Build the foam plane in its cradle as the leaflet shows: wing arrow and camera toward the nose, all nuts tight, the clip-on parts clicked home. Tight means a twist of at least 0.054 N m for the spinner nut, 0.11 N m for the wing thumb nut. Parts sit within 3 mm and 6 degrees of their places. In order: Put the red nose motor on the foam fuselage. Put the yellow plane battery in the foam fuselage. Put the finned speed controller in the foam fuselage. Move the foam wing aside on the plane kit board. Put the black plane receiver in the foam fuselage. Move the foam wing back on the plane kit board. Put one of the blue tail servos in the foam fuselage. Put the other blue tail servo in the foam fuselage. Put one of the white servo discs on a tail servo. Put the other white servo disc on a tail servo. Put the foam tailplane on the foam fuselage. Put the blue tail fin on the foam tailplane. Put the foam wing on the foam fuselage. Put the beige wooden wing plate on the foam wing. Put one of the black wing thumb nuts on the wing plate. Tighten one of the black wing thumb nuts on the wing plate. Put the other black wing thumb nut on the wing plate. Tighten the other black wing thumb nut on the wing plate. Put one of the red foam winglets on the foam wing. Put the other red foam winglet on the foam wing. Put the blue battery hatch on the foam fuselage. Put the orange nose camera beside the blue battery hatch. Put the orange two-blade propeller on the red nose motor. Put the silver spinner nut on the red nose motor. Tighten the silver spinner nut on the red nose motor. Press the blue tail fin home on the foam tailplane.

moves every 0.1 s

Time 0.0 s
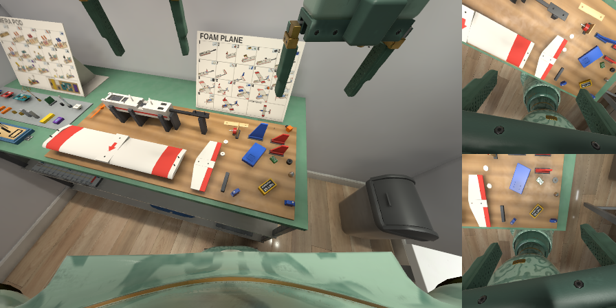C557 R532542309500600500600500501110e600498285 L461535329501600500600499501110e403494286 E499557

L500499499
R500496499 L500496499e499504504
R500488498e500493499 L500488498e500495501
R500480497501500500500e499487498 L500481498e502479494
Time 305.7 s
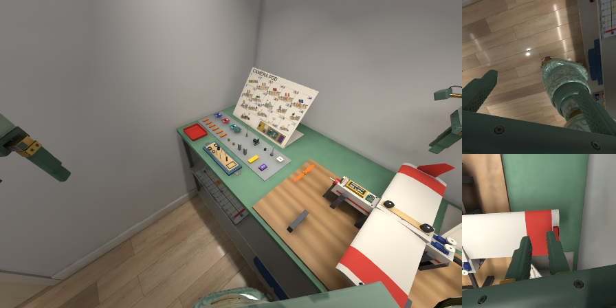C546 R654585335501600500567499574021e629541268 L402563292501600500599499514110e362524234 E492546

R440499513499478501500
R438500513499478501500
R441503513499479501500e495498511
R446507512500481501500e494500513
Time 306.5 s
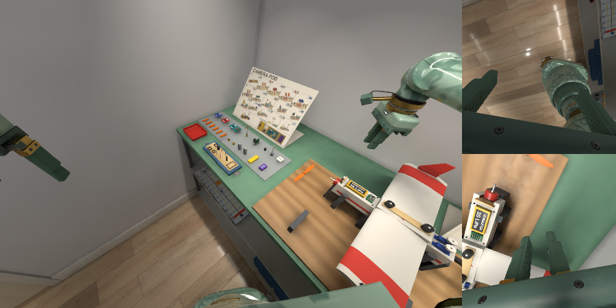C546 R613590345501600499521501598021e626543275 L402562292501600500599499514110e362524233 E492546

R498509500500499500500
hold
hold
hold
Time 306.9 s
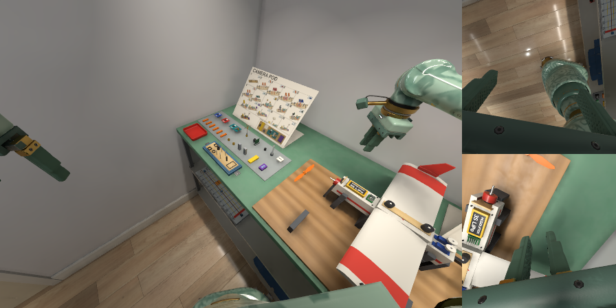C546 R612593345501600499521501598021e626543275 L402562292501600500599499514110e362524233 E492546

hold
B499499497
B494496489
B488492477
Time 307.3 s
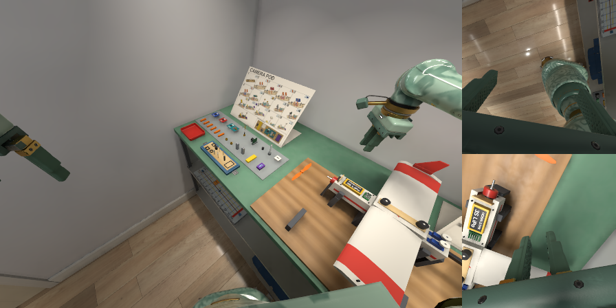C546 R612593345501600498521501598021e626543276 L402562292501600500599499514110e362524232 E492546

B481488464
B475485453
B469482443
B464479434
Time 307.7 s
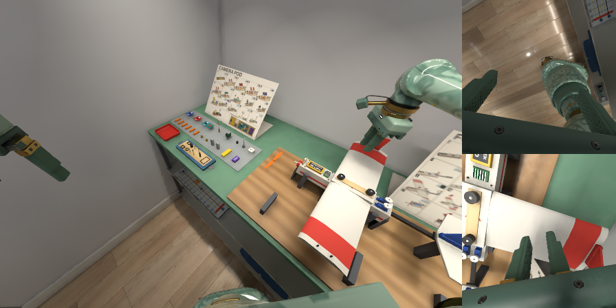C546 R612593345501600499521501598021e623543280 L402562292501600500599499514110e360524231 E492546

R500499498 B461477427
B459476424
B457476421
B457476421
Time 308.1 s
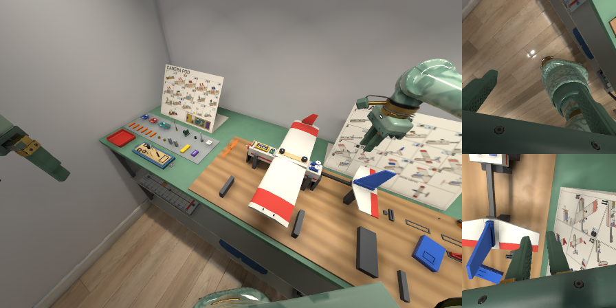C546 R612593345501600499521501598021e622543281 L402562292501600500599499514110e359524231 E492546

B458476423
B460477427
B464479434
B469481442
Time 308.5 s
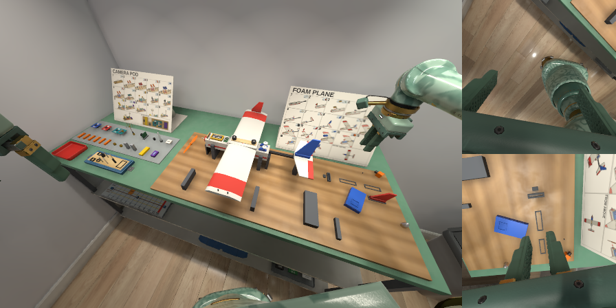C546 R612593345501600499521501598021e623543280 L402562292501600500599499514110e360524232 E492546

B475484452
B481488463
B487492475
B494496488
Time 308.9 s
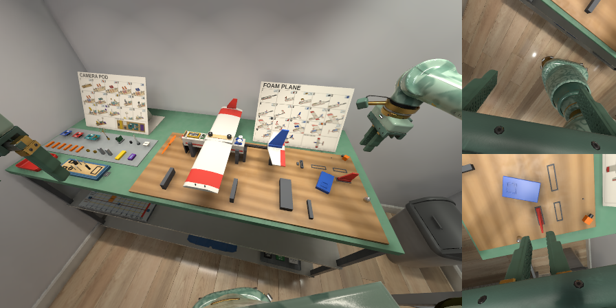C546 R612593345501600499521501598021e625543276 L402562292501600500599499514110e361524234 E492546

hold
hold
hold
hold
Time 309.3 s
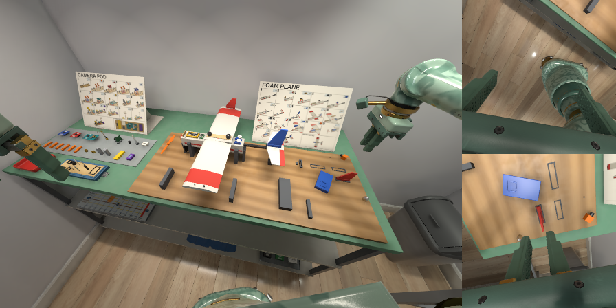C546 R612593345501600499521501598021e626543275 L402562292501600500599499514110e362524233 E492546

hold
hold
R500507500
R500515499
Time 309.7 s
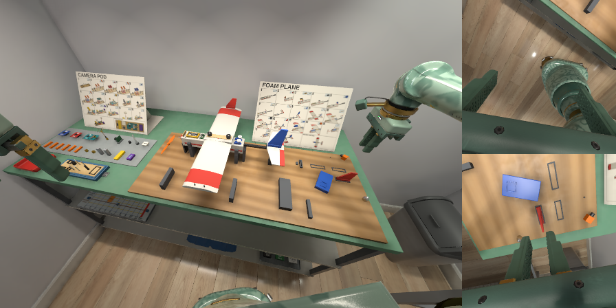C546 R612595345501600499521501598021e626543275 L402562292501600500599499514110e362524233 E492546

R501528498
R501538499
R501543499
R501542499501499500500
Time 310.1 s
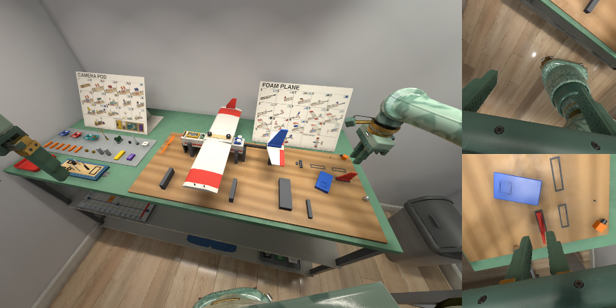C546 R612611345501600498520501598021e626547275 L402562292501600500599499514110e362524233 E492546

R501532498
R501521499
R500510499
hold
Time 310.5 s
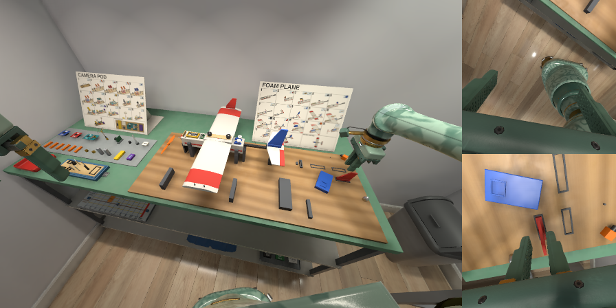C546 R613619344501600499520501598021e625550275 L402562292501600500599499514110e362524233 E492546

hold
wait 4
R501500499
hold
hold
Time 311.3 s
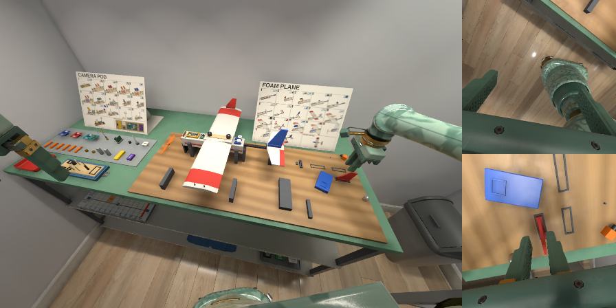C546 R613619344501600499520501598021e625550275 L402562292501600500599499514110e362524233 E492546

hold
R501500499
R503501499
R506503499
R508505499
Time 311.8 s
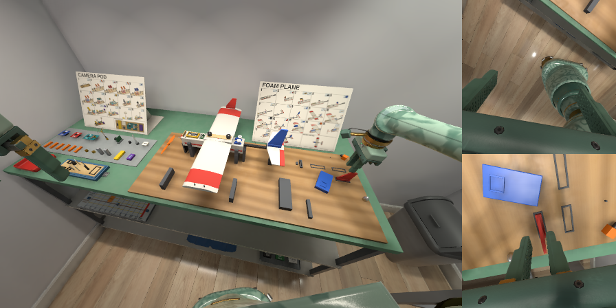C546 R615620344501600499520501598021e626550274 L402562292501600500599499514110e362524233 E492546

R508508499
R506511500
R502515500
R501519500
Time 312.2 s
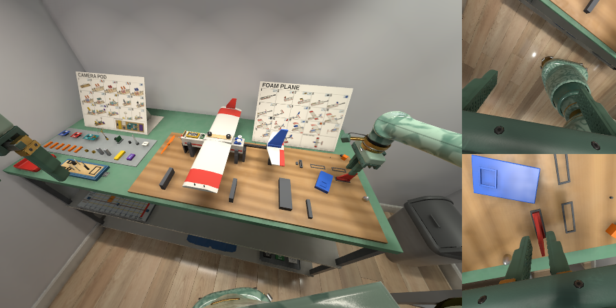C546 R616625344501600499520501598021e625552275 L402562292501600500599499514110e362524233 E492546

R500523500
R500525499
R500525499
R500523500
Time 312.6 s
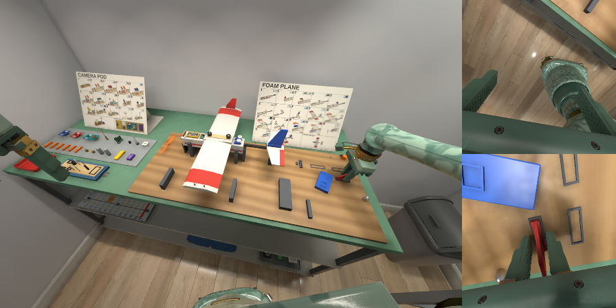C546 R617636344501600499520501598021e624556276 L402562292501600500599499514110e362524233 E492546

R500514500
hold
hold
hold
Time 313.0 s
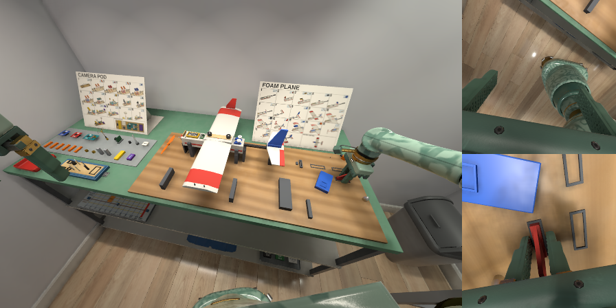C546 R617638344501600499520501598021e623557277 L402562292501600500599499514110e362524234 E492546

R500500500500501500497
R500500500500501500496
R500499499500500500500
R500499499500500500497
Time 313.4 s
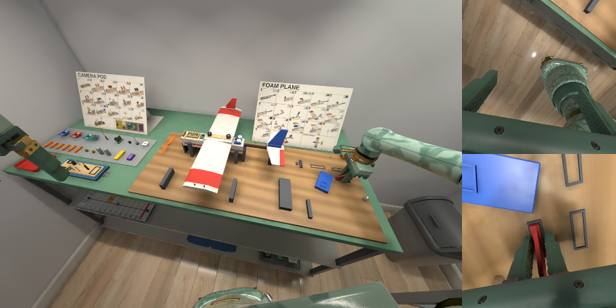C546 R617638344501600499520501598017e623557277 L402562292501600500599499514110e362524233 E492546

hold
R500500500500500500497
hold
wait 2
R500499500500500500497
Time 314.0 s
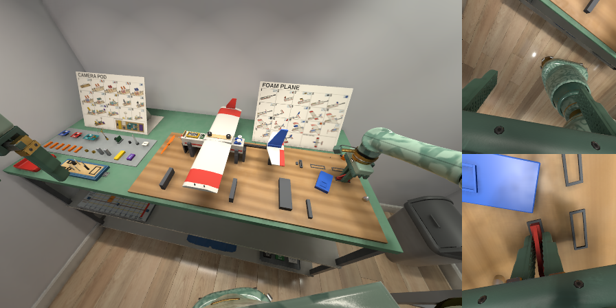C546 R617638344501600499520501598011e623557277 L402562292501600500599499514110e362524233 E492546

R500499500500500500509
R500500500500500500497
hold
hold
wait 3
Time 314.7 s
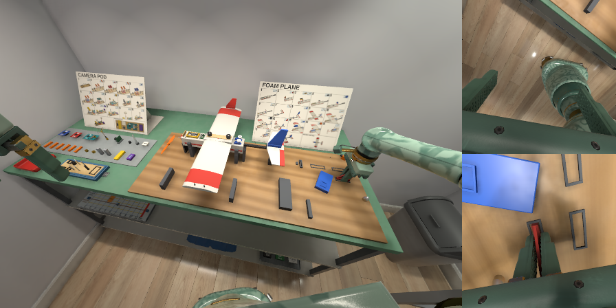C546 R617638344501600499520501598007e623558277 L402562292501600500599499514110e362524233 E492546

hold
R499497499
R498493499
R493485499
R486479498
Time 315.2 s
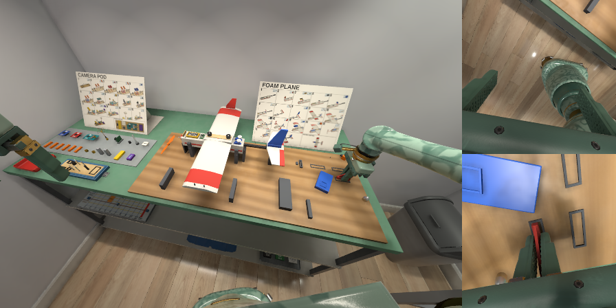C546 R615635344501600499520501598007e623556276 L402562292501600500599499514110e362524233 E492546

R474474496
R463473494
R452474493e499490505
R445477492
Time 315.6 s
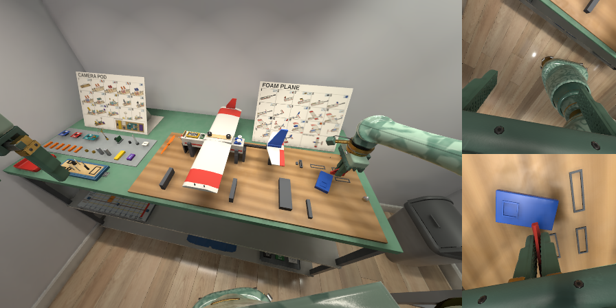C546 R601625342501600500520500598007e624552276 L402562292501600500599499514110e362524234 E492546

R441478491
R440480491
R440480491
R440480491
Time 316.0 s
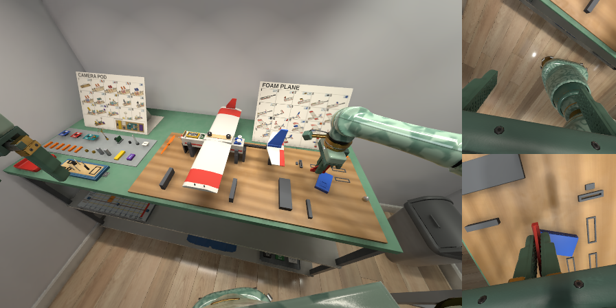C546 R576616338502600500520500598007e620552283 L402562292501600500599499514110e362524234 E492546

R440482491
R440484491
R439488491
R439490491
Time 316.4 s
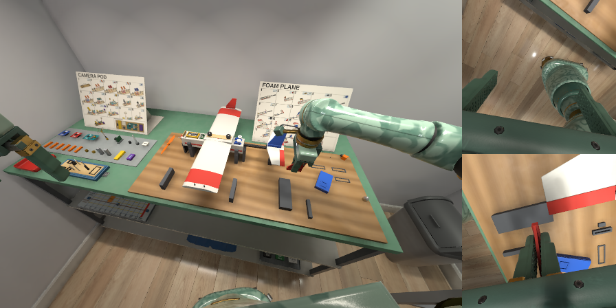C546 R550609335502600500520500598007e609551295 L402562292501600500599499514110e362524234 E492546

R438492491499499501500
R438493490
R438494491
R438494491500500500500
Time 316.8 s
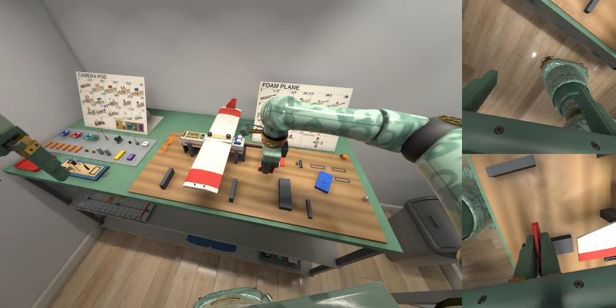C546 R524606332501600499520500598007e591550308 L402562292501600500599499514110e362524234 E492546

R438494491
R438494491
R438494491
R439494491
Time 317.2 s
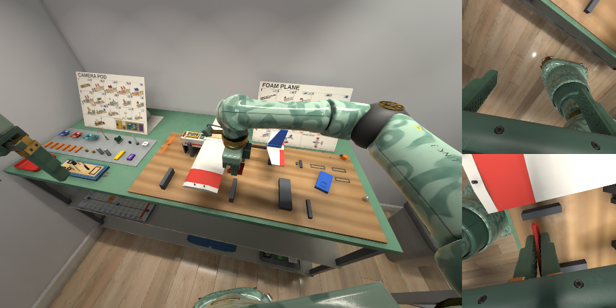C546 R498604328502600499520500598007e567547315 L402562292501600500599499514110e362524234 E492546

R446495492500500501500
R454495493
R467496495
R479498497
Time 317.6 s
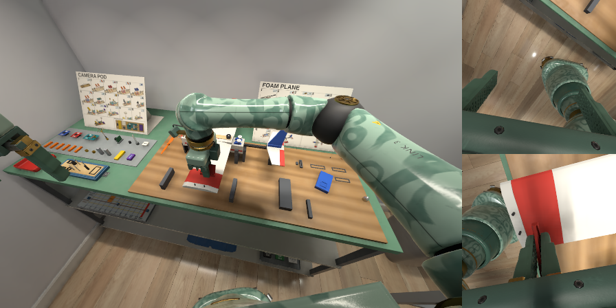C546 R478602325502600499520501598007e548545316 L402562292501600500599499514110e362524234 E492546

R490499499
hold
hold
R501500500
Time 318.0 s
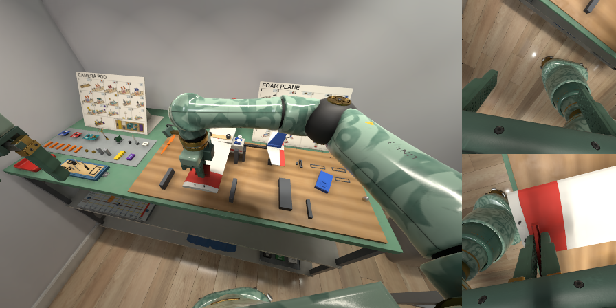C546 R475602325501600499520500598007e546545315 L402562292501600500599499514110e362524233 E492546

hold
hold
R500500498
R499500496
R497501492
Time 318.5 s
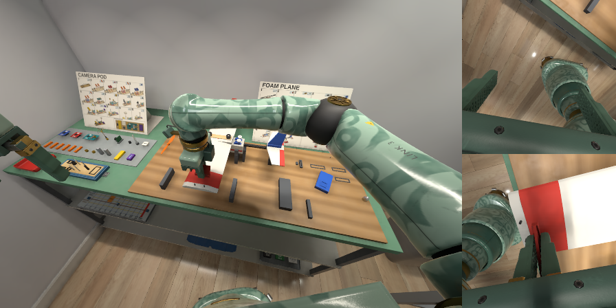C546 R475602324501600499520500598007e546545315 L402562292501600500599499514110e362524233 E492546

R495502489
R495503488
R496503490500500501500
R497504493
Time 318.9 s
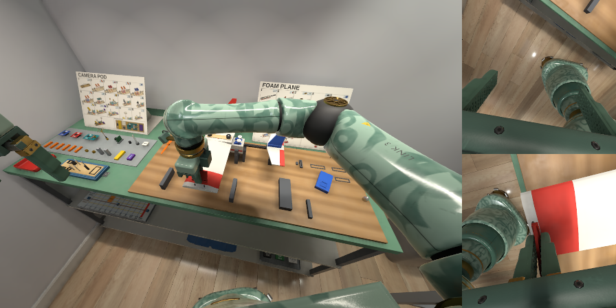C546 R473604320501600499520500598007e545546315 L402562292501600500599499514110e362524234 E492546

R499506496
R500507498
R500506500
R500504500
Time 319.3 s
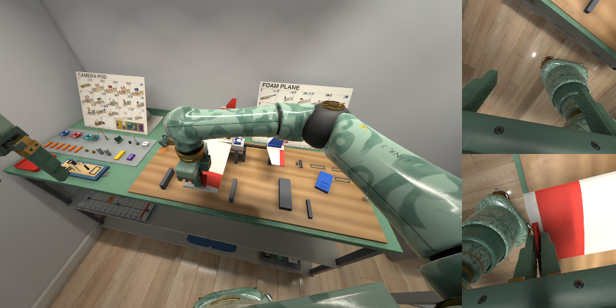C546 R472606319500600499520501598007e544547315 L402562292501600500599499514110e362524233 E492546

hold
hold
hold
R500500500500500500506
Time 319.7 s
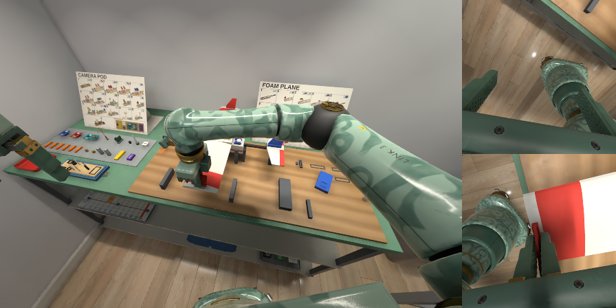C546 R472607319500600499520501598008e544548315 L402562292501600500599499514110e362524233 E492546

hold
hold
hold
hold
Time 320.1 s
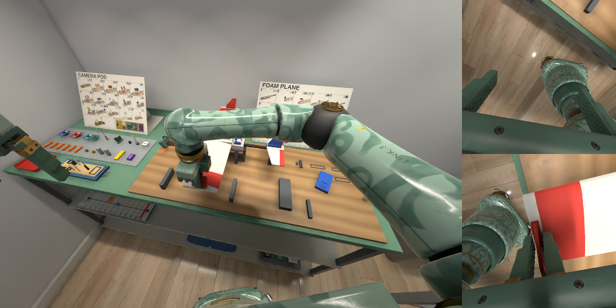C546 R472607319500600499520501598013e544548315 L402562292501600500599499514110e362524233 E492546

hold
hold
R501499501
hold
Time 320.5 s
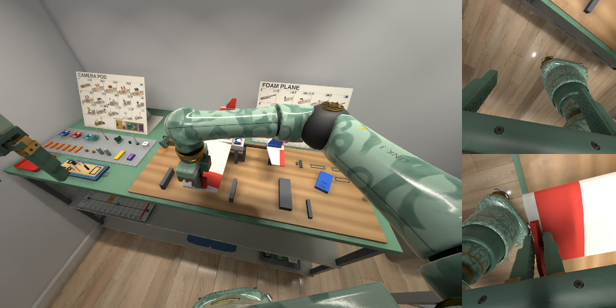C546 R473607319500600499520501598013e544548315 L402562292501600500599499514110e362524233 E492546

hold
hold
R500500499
R500500497
hold
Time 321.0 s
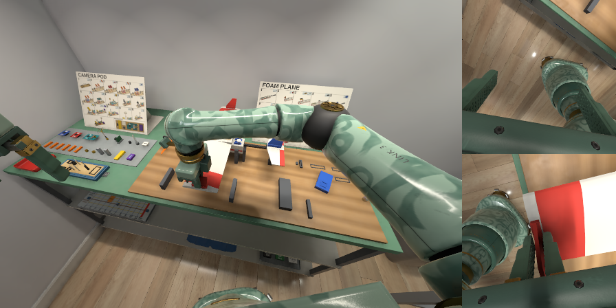C546 R472607319500600499520501598013e544548315 L402562292501600500599499514110e362524233 E492546

R499499498
hold
hold
R501500501
hold
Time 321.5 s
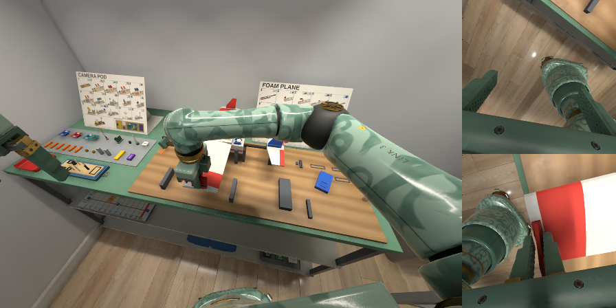C546 R472607319500600499520501598013e544548315 L402562292501600500599499514110e362524233 E492546

hold
hold
R500499500500500500537
hold
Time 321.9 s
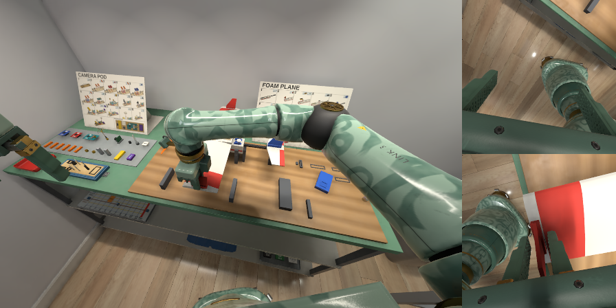C546 R472607319500600499520501598040e544548315 L402562292501600500599499514110e362524233 E492546

hold
hold
R502496499
R505490500501499500500
